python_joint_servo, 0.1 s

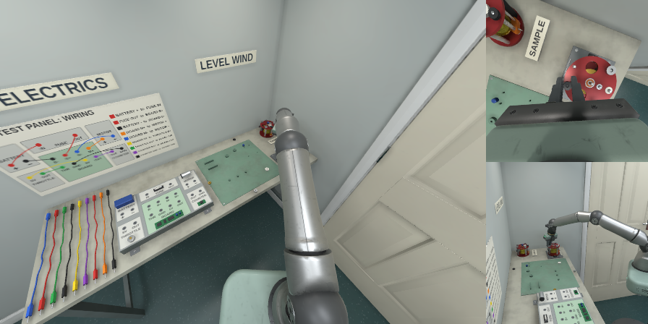R joints -6 62 -18 51 8 51 25, 806 -57 103, 30 -17 -94, -48 -87 0, 15. Torso joints 529. Head 2 45. Camera 14 153 719, 70 3 -71, 4 -100 0
arm.servo_j([-0.101, 1.078, -0.309, 0.883, 0.132, 0.890, 0.431])
arm.gripper.move(0.015)
torso.move(0.529)
head.move(0.039, 0.792)

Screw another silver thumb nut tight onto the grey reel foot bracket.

arm.servo_j([-0.141, 1.132, -0.399, 0.791, 0.147, 0.993, 0.706])
arm.gripper.move(0.001)
